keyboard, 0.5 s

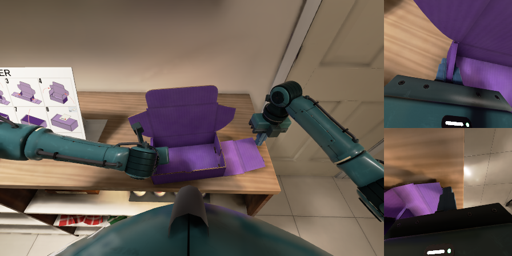R 240 493 382, -6 100 -1, 99 7 9, 0. L -131 496 333, -9 78 62, 99 1 13, 9. Base. Head -1 48. Camera 525, 0 74 67, 100 0 0

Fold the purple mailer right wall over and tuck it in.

R> a29 r35 s3 j6 L> x9
